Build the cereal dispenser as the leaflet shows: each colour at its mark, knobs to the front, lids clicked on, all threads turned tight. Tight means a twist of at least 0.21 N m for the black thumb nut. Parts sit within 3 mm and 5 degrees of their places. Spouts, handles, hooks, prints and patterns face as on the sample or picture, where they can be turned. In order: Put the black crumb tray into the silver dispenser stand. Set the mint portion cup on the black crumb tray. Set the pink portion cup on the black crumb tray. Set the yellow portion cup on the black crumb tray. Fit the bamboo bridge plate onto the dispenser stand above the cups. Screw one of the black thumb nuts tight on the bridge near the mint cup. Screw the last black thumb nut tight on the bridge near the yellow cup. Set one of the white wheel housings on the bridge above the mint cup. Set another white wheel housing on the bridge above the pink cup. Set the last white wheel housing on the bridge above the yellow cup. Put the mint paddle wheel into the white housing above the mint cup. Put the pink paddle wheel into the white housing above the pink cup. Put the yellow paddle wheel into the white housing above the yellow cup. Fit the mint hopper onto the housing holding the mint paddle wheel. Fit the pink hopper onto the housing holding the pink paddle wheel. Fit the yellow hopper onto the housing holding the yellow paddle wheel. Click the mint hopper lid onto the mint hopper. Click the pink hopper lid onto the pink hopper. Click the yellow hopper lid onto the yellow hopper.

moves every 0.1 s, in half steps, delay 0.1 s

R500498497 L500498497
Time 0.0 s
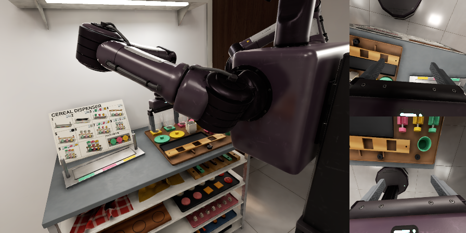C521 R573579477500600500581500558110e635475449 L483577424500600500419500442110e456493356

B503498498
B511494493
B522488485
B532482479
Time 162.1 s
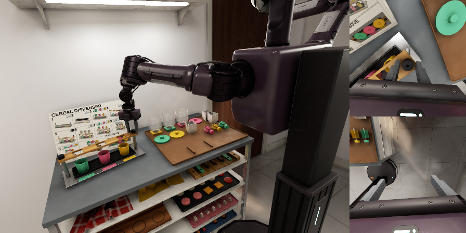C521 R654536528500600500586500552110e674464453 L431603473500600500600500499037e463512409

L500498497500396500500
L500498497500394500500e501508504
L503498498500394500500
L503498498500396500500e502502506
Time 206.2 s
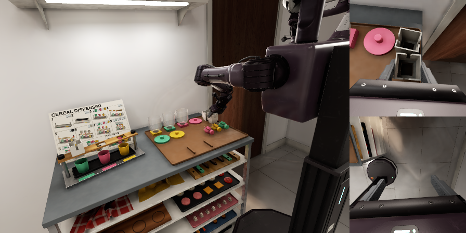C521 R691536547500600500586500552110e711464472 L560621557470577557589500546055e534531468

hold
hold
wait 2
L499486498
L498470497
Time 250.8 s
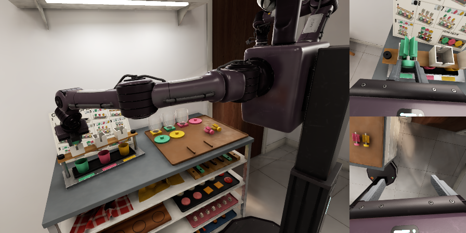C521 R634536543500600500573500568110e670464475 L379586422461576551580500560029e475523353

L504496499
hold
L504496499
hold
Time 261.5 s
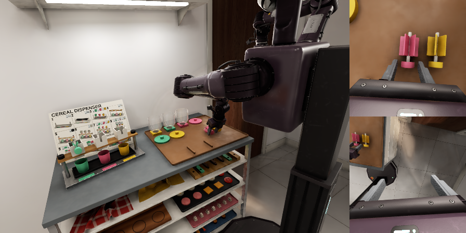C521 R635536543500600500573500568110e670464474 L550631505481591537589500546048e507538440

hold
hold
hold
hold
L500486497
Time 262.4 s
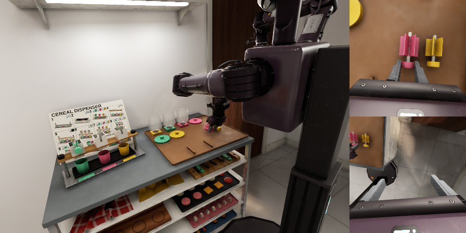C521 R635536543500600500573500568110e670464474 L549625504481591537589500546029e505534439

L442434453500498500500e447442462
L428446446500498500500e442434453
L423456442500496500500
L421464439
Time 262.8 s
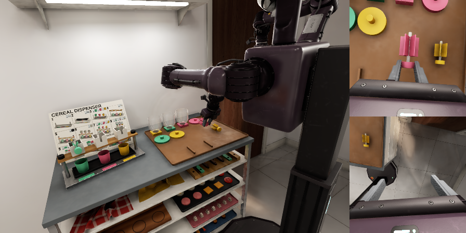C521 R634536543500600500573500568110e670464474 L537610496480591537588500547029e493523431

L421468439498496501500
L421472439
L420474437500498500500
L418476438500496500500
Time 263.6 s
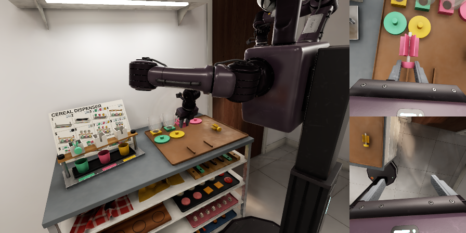C521 R634536543500600500573500568110e670464475 L501598470478591536586500552029e472515389

L412476450e500504401
L410474454501496502500e506504416
L408476455e510506426
L407476461500496500500e512510435
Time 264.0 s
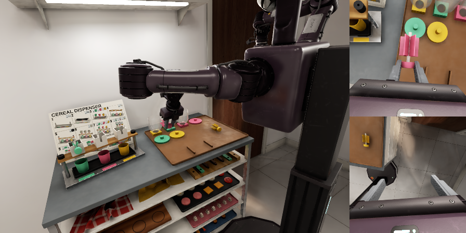C521 R634536543500600500573500568110e670464475 L481593460477591536584500554029e472516367

L407476464500496500500
L405474465500496500500
L404476466
L404476470500496500500
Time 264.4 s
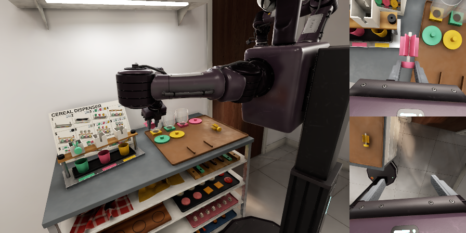C521 R634536543500600500573500568110e669464475 L460588452477591535583500556029e475518354

L404474473
L404474476500496503500
L404476476
L404478476501496502500
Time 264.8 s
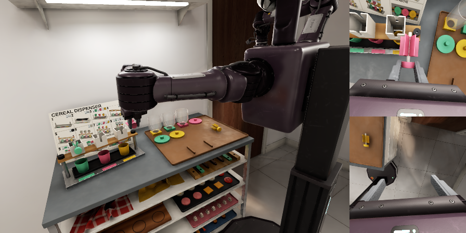C521 R634536543500600500573500568110e669464475 L439583446476591534582500558029e476518351

L402482477
L402488477500498500500e490486534
L405496478e489488540
L416512479500498503500e489494543
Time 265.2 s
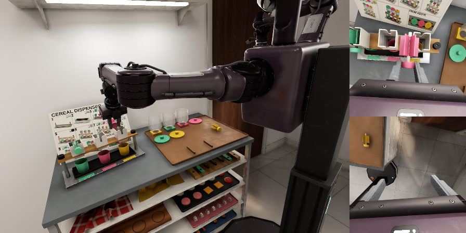C521 R634536543500600500573500568110e670464475 L417579441476591534581499559029e474516355

L433530482
L460532489501498502500
L485526493
L500512497
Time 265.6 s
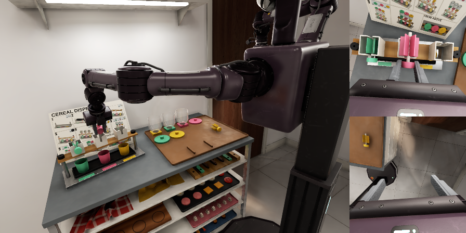C521 R634536543500600500573500568110e670464475 L401585438475591534580500560029e473516362

hold
L504498499
hold
hold
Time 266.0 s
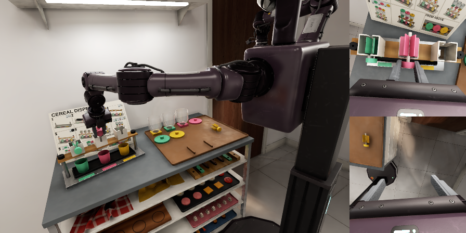C521 R634536543500600500573500568110e670464475 L401586438475591534580500560029e472517362

L502498499
L502500499
L503502500
L503504500
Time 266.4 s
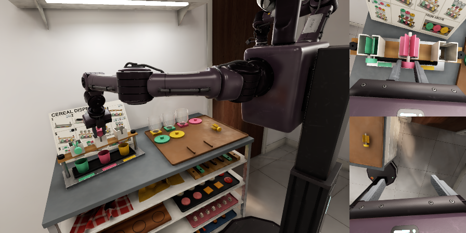C521 R634536543500600500573500568110e670464475 L401587438475591534580500560029e472517362

L503506500
L502508499
L502508499
L502508499
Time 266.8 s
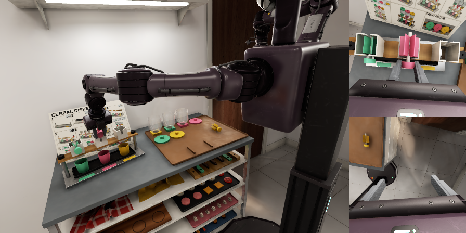C521 R634536543500600500573500568110e670464475 L401589438475591534580500560029e472518363

L502508499
L503510498
L504510499
L502510499
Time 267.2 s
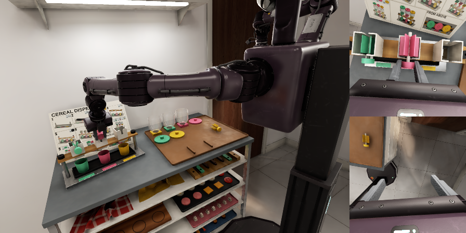C521 R634536543500600500573500568110e670464475 L401591438475591534580500560029e472518363

L502508499
L502508499
L503508498
L504510499
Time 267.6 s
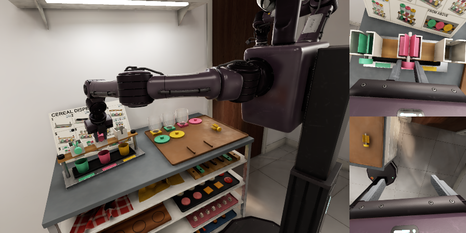C521 R634536543500600500573500568110e670464475 L401594438475591534580500560029e472519363

L503510500
L502508499
L502508499
L503508498
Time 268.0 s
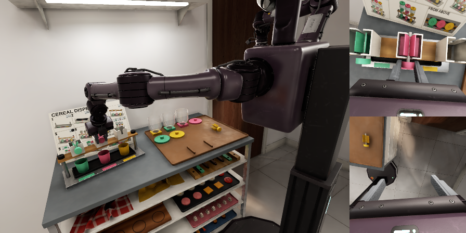C521 R634536543500600500573500568110e670464475 L401596438475591534580500560029e472520363

L503508498
L502510499
L502510499
L503506500
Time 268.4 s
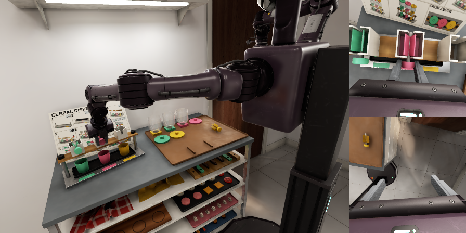C521 R634536543500600500573500568110e670464475 L401599438475591534580500560029e472521363

L502504499
L503504498
hold
hold
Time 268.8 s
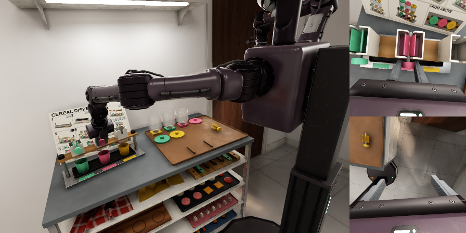C521 R634536543500600500573500568110e670464475 L401599438474590534580500560029e472521363

hold
L503500498
L506498498499500498514
hold
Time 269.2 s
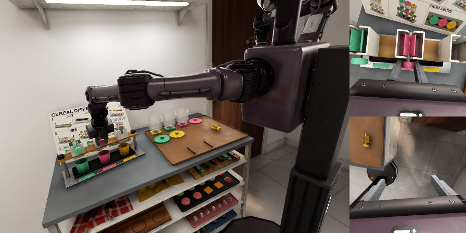C521 R634536543500600500573500568110e670464475 L401599438474590534580500560029e472521363

hold
hold
hold
hold
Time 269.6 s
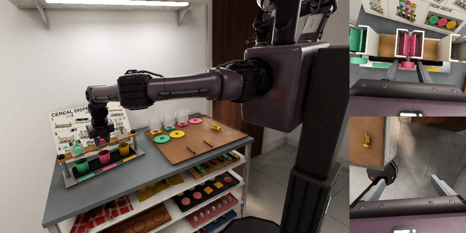C521 R634536543500600500573500568110e670464475 L401599438475591534580500560043e472521363

L502494499
L502484499
L502470499
L504450499
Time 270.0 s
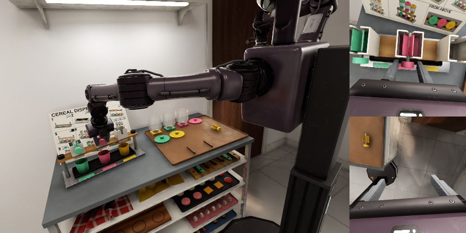C521 R634536543500600500573500568110e670464475 L401597438475591534580500560043e472521363

L508440501500500500505
L528446512
L552464521
L576484534498502501500
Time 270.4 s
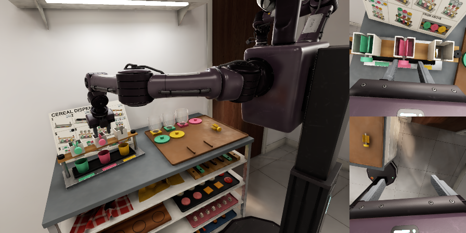C521 R634536543500600500573500568110e670464475 L405586440475591534580500560048e473518361

L590498543
L596508544500502500500e503496493
L596514544502504499500
L596516544
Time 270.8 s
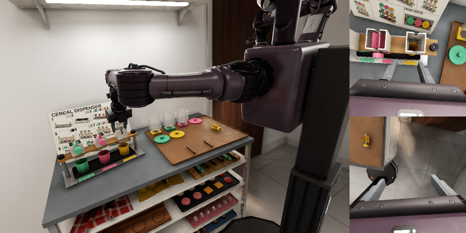C521 R634536543500600500573500568110e670464475 L425587449475590534581500559048e473518358

L598518543499504498500
L598516543
L595518542500504500500
L596518544
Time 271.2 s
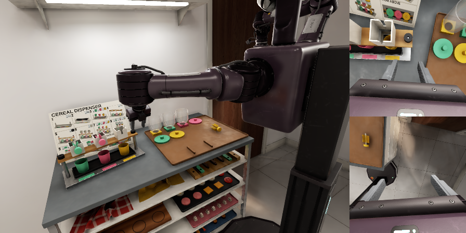C521 R634536543500600500573500568110e669464475 L446591458476591534582500557048e473518361

L596516544500504500500e492496547
L595516542e494490556
L595518542500504500500
L595518542
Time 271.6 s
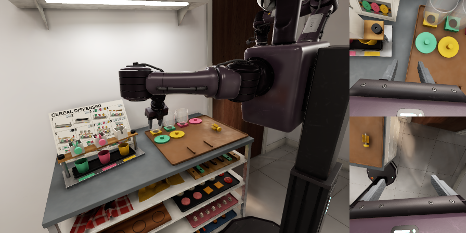C521 R634536543500600500573500568110e670464475 L467595468476591535584501555048e471517370

L595516542502504499500
L597516541
L595516542500504500500
L596516544500504500500
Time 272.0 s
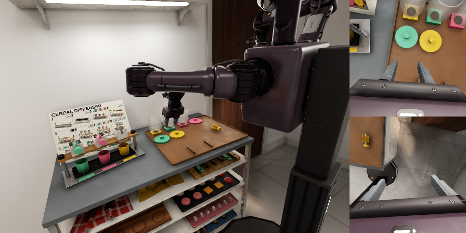C521 R634536543500600500573500568110e670464475 L488599478477591536585500553048e471518386

L595516542500504500500e524504591
L594518541e531504591
L592516542500502500500e538510591
L595516542500504500500e546514590
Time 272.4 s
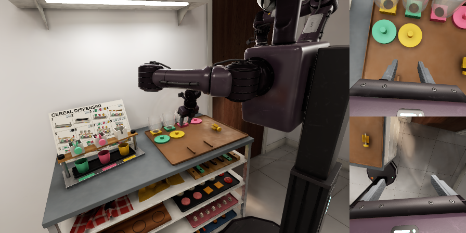C521 R635536543500600500573500568110e670464475 L509603488478591536586500551048e477519406

L594516541e552514586
L592516542502504499500e556510581
L594516541e561514574
L594516541500502500500e574506575
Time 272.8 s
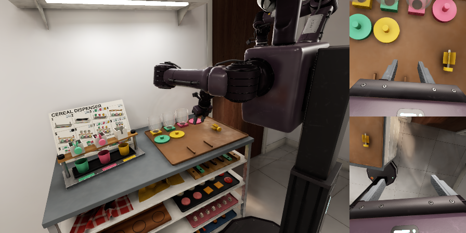C521 R635536543500600500573500568110e670464474 L529607498479591537588500548048e488522425

L594516541500502500500e583492573
L592518542500504500500
L591522540
L583530536502502499500
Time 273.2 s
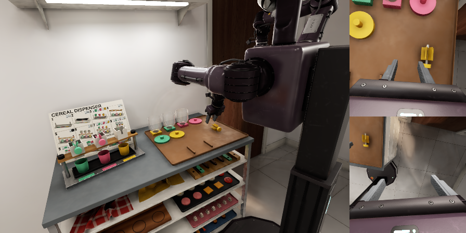C521 R635536543500600500573500568110e670464474 L550611508480591537588501547048e505522440

L569532531
L545530517e547534518
L521526505
L504514499
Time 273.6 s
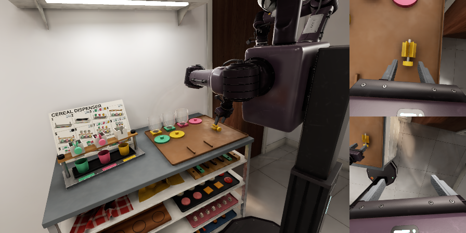C521 R635536543500600500573500568110e670464474 L563618514480591537589500546048e520529447

hold
hold
hold
L500510497
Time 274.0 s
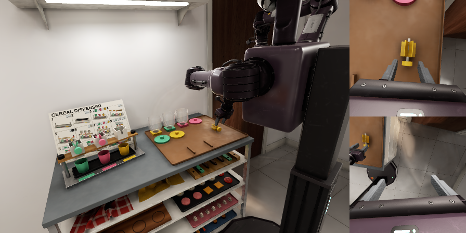C521 R634536543500600500573500568110e670464474 L564620514481591537589500546048e521531447

L499522498
L499534498
L500542497
L499536496
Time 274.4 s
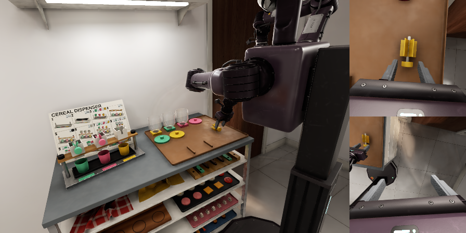C521 R635536543500600500573500568110e670464474 L564626514481591537589500546048e521533447

L499526496
L499512498
L500504497
hold
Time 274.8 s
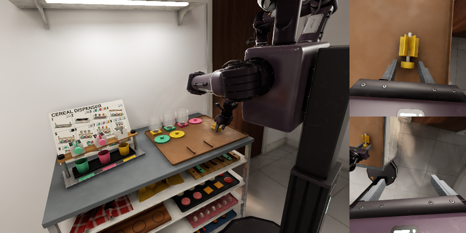C521 R635536543500600500573500568110e670464474 L564631514481591537589500546048e523536447

L499498496500500500472
hold
hold
hold
hold
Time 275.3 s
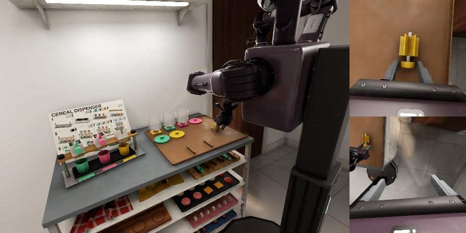C521 R635536543500600500573500568110e670464474 L564631514481591537589500546037e522537447

hold
hold
hold
L500484497
L498468497
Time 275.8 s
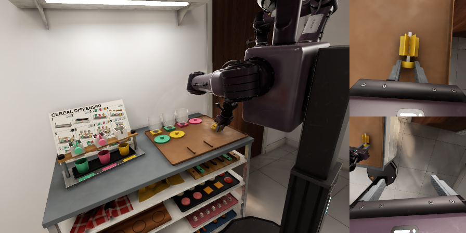C521 R635536543500600500573500568110e670464474 L564630514481591537589500546029e522537447

L481452491
L462442481
L436442470500498500500
L416450462500496500500
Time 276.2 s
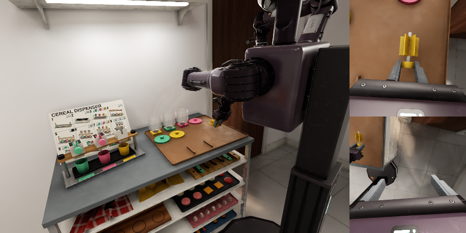C521 R635536543500600500573500568110e670464474 L558620511481591538589500546029e516531446

L406458459500496500500
L405462458
L407466456500496500500
L407468456e434470436
